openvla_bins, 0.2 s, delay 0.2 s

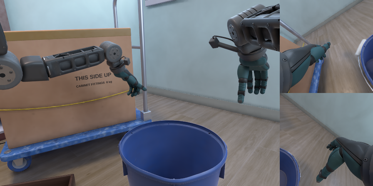R 325 4 578, 5 96 27, 69 -23 68, 96, tips 15 -12 123, 21 106 124, 4 106 125, -13 107 122. L -47 23 842, -2 99 14, -57 11 -82, 0, tips 65 -96 80, 23 -81 105, 4 -84 111, -13 -79 106. Camera 645, -5 -96 -27

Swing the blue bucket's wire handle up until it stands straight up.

137 125 124 128 128 128 255 128 128 128 128 128 128 128 128 128 128 128 128 152 135 118 110 108 131 0 128 128 128 128 128 128 128 128 128 128 128 128
